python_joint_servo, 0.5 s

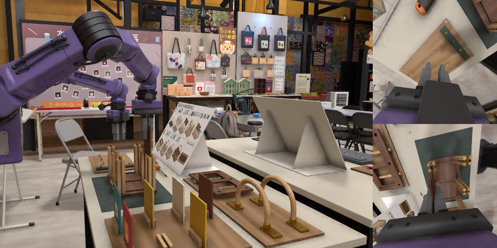R joints 127 25 56 95 -31 -89 -4, 507 -96 180, 0 0 -100, -99 10 0, 7. L joints 123 52 53 104 -47 -90 9, 503 254 118, 0 0 -100, -88 -48 0, 22. Torso joints 683. Base. Camera 143 -1082 363, 46 88 -14, 89 -46 0
right.servo_j([2.221, 0.441, 0.984, 1.650, -0.536, -1.545, -0.063])
right.gripper.move(0.007)
left.servo_j([2.139, 0.905, 0.921, 1.816, -0.817, -1.564, 0.156])
left.gripper.move(0.022)
torso.move(0.683)
base.move(0.000, 0.000, 0.000)

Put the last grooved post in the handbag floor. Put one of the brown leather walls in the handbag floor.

right.servo_j([2.213, 0.440, 0.978, 1.656, -0.551, -1.527, -0.066])
right.gripper.move(0.000)
